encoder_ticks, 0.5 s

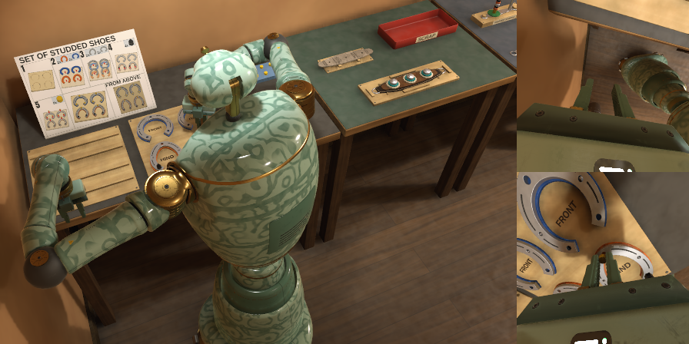R joints 91 40 -95 116 -130 101 97, 423 -146 51, 1 0 -100, -78 -62 -1, 13. L joints 118 90 -109 128 127 -111 52, 343 400 126, 0 0 -100, -38 -93 1, 35. Torso joints 313. Base. Camera -628 595 1303, 46 -45 -77, -70 -71 -1
3085,2499,969,3364,563,3197,3152,13,3395,3077,808,3506,3495,783,2634,35,313,0,0,2048

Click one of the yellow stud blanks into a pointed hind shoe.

3081,2500,968,3363,560,3194,3152,0,3395,3077,808,3506,3495,783,2634,35,313,0,0,2048
